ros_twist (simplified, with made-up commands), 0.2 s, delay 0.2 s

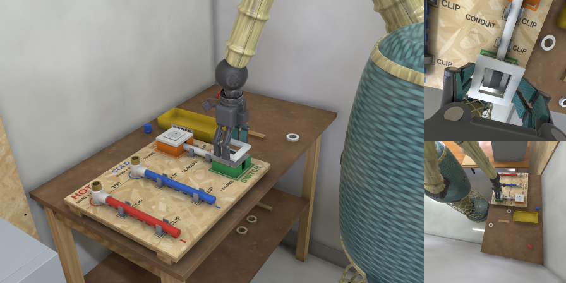R 551 -90 115, 5 -5 -100, -4 -100 5, 85. Base. Camera 10 809 739, 48 -72 -50, -84 -54 -3

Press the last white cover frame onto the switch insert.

twist: {linear: {x: 0.000, y: 0.000, z: 0.000}, angular: {x: 0.00, y: 0.00, z: 0.00}}
gripper: {position: 0.075}
cmd_vel: {linear: {x: 0.000, y: 0.000}, angular: {z: 0.00}}
